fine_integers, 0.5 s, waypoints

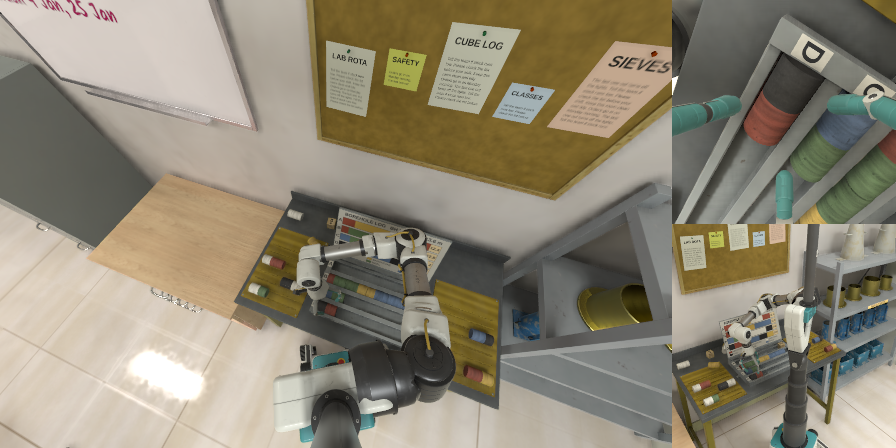R 310 -18 81, -13 -16 -98, 87 -50 -3, 77, tips 0 -45 199, 40 23 199, -37 22 200. Base. Head -10 59. Camera 43 -17 1191, 50 -8 -86, -17 -99 0
31046,-1838,8124,26361,15362,-2963,7711,0,-4531,19927,3977,2314,19931,-3747,2219,19970,0,0,0,-1683,10321

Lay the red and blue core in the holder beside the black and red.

29951,-8884,12378,27817,11727,-2737,7558,0,-4529,19928,3831,2233,19924,-3746,2204,19949,6,5,1,-1683,10321
